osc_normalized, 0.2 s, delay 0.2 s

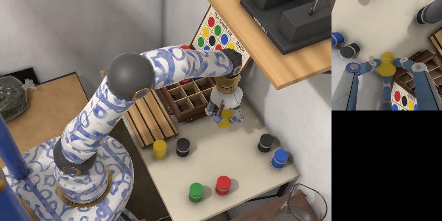R 512 -138 977, 11 -4 -99, 4 100 -4, 34, tips 0 -24 146, 22 12 146, -22 13 146. Base. Camera -131 -556 2054, 39 42 -82, 74 -67 1

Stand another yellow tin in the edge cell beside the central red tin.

[-0.001, 0.294, 0.007, 0.000, 0.000, 0.000, 0.73, 0.000, 0.000, 0.000, 0.000, 0.000, 0.000, 0.000, 0.000, 0.000, 0.000, 0.000, 0.000]
